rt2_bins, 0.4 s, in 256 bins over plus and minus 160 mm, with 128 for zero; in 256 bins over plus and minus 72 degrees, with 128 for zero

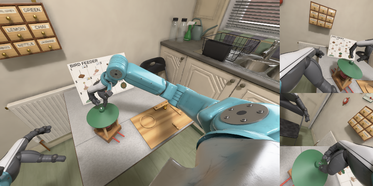R 523 -192 986, 1 1 -100, 88 48 2, 20, tips 16 27 125, 22 61 125, 4 63 125. L 465 10 988, 3 -82 -57, -100 -3 0, 96, tips 15 29 113, 21 -119 116, 4 -119 117. Base. Head -45 41. Camera 129 -60 1369, 54 -54 -65, -70 -71 0

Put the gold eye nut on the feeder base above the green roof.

0 114 66 140 129 122 109 192 127 129 128 128 129 128 128 129 128 142 89 192 127 128 139 0 128 125 130 128 129 129 128 128 128 128 128 128 128 128
